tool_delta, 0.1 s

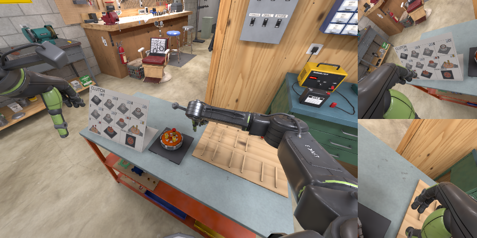R 100 530 517, 0 100 1, 48 0 88, 33, tips 15 23 124, 24 70 126, 6 71 125, -10 40 66, -22 39 59. L -277 231 263, 1 100 0, 22 0 -97, 96, tips 15 12 123, 21 -106 124, 4 -106 125, -13 -107 122, -28 -104 102. Base. Camera 657, 0 67 74, 100 0 0

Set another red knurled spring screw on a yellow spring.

R453528504500500491500t500500500i500500500m500500500r500500500l500500500 L500500499 B500500500
